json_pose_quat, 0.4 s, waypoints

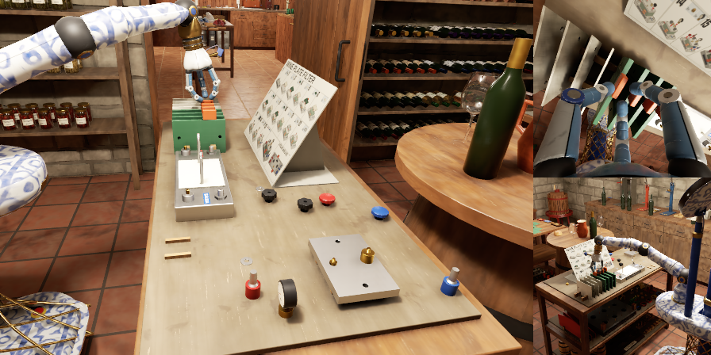R 681 234 168, 20 1 -98, -1 -100 -1, 25, tips 0 -21 146, 18 11 146, -18 10 146. Base. Camera 594 -962 479, 22 87 -45, 97 -23 4
{"arm": {"position": [0.681, 0.234, 0.168], "rotation": [0.004, -0.995, 0.005, -0.100], "gripper": 0.025, "thumb": [0.000, -0.021, 0.146], "index": [0.018, 0.011, 0.146], "middle": [-0.018, 0.010, 0.146]}, "base": [0.000, 0.000, 0.000]}

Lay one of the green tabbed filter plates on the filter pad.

{"arm": {"position": [0.687, 0.233, 0.147], "rotation": [0.007, -0.995, 0.002, -0.101], "gripper": 0.029, "thumb": [0.000, -0.022, 0.146], "index": [0.020, 0.012, 0.146], "middle": [-0.019, 0.011, 0.146]}, "base": [-0.001, 0.000, 0.000]}
